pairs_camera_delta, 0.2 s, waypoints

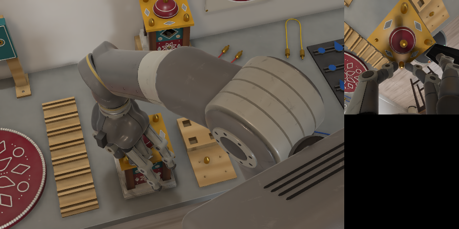R -101 89 1080, 4 59 81, 87 38 -32, 15, tips 0 -20 175, 30 96 175, 0 18 177, -30 96 175. Base. Camera 1931, 1 -57 -82

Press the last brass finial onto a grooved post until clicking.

position x=+0 y=+0 z=+0 grip=+5 thumb thumb_x=+0 thumb_y=-3 thumb_z=+0 index index_x=+0 index_y=+19 index_z=-10 middle middle_x=+0 middle_y=+2 middle_z=+0 ring ring_x=+0 ring_y=+19 ring_z=-10 | base forward=+0 left=+0 turn_left=+0.0
